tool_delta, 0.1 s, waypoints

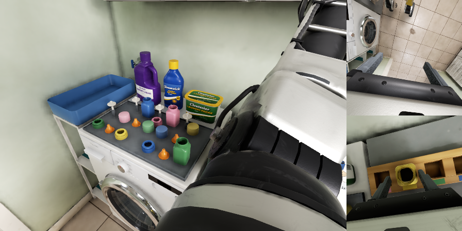R 381 422 542, 23 89 40, 87 0 -49, 73. L -365 63 -60, 0 100 0, -45 0 -89, 110. Base. Head -63 34. Camera 514, 0 57 82, 100 0 0

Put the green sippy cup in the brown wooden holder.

R506500481498501500500 L501501500500500500500 B500500500 E502500
